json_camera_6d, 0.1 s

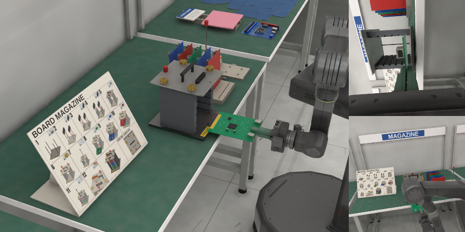R 294 54 1861, -92 -22 33, 1 82 58, 1. Base. Camera 1906, 0 -83 -55
{"arm": {"position": [0.294, 0.054, 1.861], "rotation": [0.399, -0.532, 0.747, 0.014, 0.818, 0.575], "gripper": 0.001}, "base": [0.000, 0.000, 0.000]}

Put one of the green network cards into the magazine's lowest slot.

{"arm": {"position": [0.279, 0.054, 1.867], "rotation": [0.372, -0.517, 0.771, -0.002, 0.830, 0.558], "gripper": 0.000}, "base": [0.000, 0.000, 0.000]}
